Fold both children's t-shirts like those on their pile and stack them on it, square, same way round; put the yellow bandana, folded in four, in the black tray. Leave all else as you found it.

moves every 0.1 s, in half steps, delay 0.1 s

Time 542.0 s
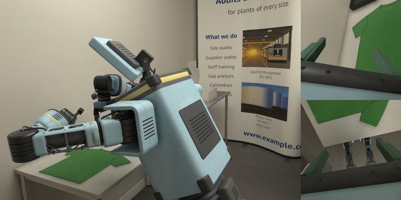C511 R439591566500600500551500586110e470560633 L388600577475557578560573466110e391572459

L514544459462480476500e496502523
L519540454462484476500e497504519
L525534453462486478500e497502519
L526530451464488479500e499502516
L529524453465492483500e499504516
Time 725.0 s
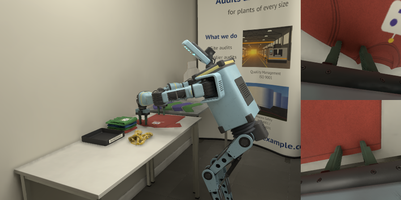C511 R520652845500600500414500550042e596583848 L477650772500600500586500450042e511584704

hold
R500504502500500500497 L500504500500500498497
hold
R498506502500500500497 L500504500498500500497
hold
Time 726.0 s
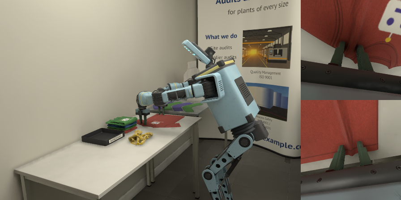C511 R520652845500600500414500550029e596583848 L477650772500600500586500449028e511584704

hold
R498506500500500500497 L500504500500500500497
hold
R500504500500500500497 L502504498500500500497
hold
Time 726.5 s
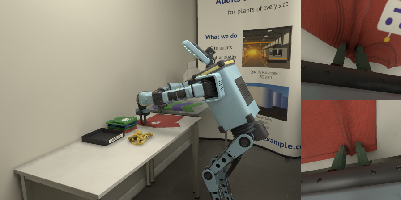C511 R520652845500600500414500550020e596583848 L477650772500600500586501449020e511584704

R500504502500500500497 L500504500500500498497
hold
R500506502500500500497 L500504500500498500497
hold
R500504500500500500497 L500504498498500500497
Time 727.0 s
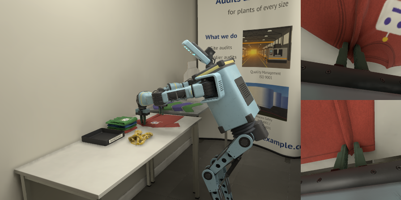C511 R520652845500600500414500550015e596583848 L477650772500600501587501450015e511584704

hold
R498506502500500500497 L500504500500500500497
hold
R500504500500500500497 L500504500500500500497
hold
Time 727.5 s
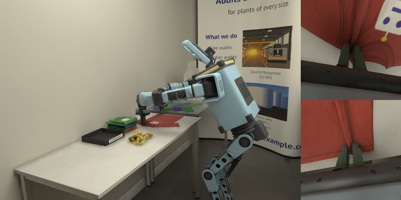C511 R520652845500600500414500550005e596583848 L477650772500600501586501450004e511584704

R500506502500500500497 L500504500498500498497
hold
L500504500500500500500
hold
hold
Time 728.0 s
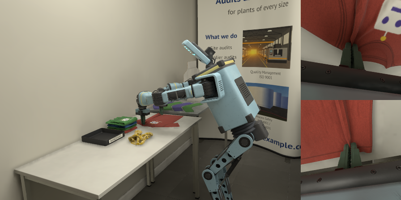C511 R520652845500600500413500550004e596583848 L477650772500600500586500450003e512584704

R500500500500500500505 L500498498500500500505
R502494500 L502492498e495488495
R504484499e503484508 L502484498
R504476499502500502500 L504476497500500502500
R504470497 L504470497
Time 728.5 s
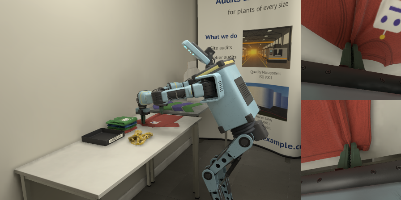C511 R521649845499600501414499550004e597580850 L478647771499600500586501450003e510582702

R506470497 L504468497502500502500
R504462499500500502500 L502462498502500502500
R504458499 L502458498
R504452497503500504500 L502452498500500502500
R504450499 L502450498501500504500
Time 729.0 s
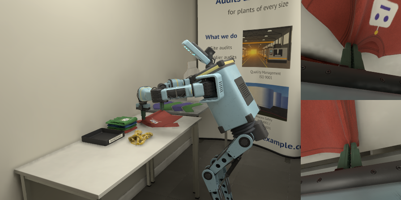C511 R522638844497600502414496550004e600575853 L479637771497600502586503450003e509577699

R502450500503500504500 L502448498503500504500
R500448500 L500448500503500504500
R500450500503500504500e507470507 L500450500503500504500
R500450500503500504500 L498450500503500504500
R498450502503500506500 L496450501503500506500e497470492
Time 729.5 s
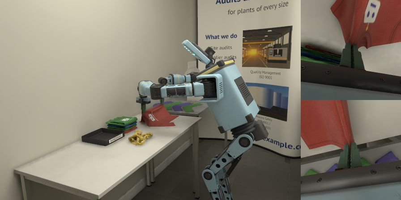C511 R522625844493600504414492550004e602568855 L479623771494600504586507450003e508571696

R496450503503500508500 L494450503503500508500e497468496
R493448505503500508500 L491450506503500508500
R489448506505500507500 L489450506503500508500
R485452508505500507500 L485450508503500508500
R483450509505500507500 L484450511505500507500
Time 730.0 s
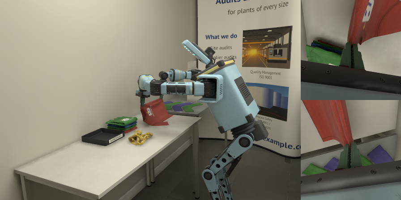C511 R519611846487599508415485550004e602562856 L476609772487599507585515450003e508564696

R484450511505500507500 L482450511505500507500
R482450511505500507500 L481452509503498508500
R480452511503500508500e492472491 L480452511503500508500
R480452511503500508500 L480454513505500507500
R480454513505500507500 L480454513506500509500
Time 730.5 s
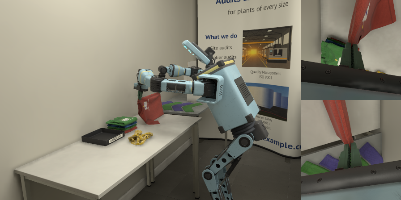C511 R514598849480597511416477549004e601556854 L471596775481597511584522451003e509558699

R480456511506500509500 L480454511506500509500
R480456511506500509500 L480456511506500509500e506472509
R480456513506500511500 L478458512506500511500
R476456514508500513500 L476458514506500513500
R474458516508500511500 L474460514506500511500
